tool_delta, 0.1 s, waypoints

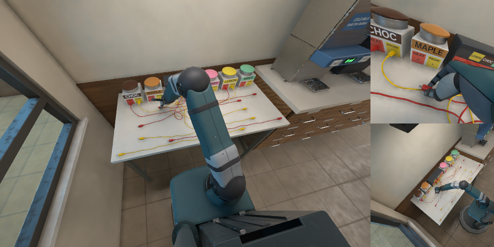R -179 686 637, -37 93 -5, 1 6 100, 0, tips 15 36 125, 16 59 126, 7 44 64. Base. Head -12 55. Camera 733, 0 82 57, 100 0 0

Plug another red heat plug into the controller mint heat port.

R493499481502504512500t503529487i506471486m500500499 B500500500 E501500
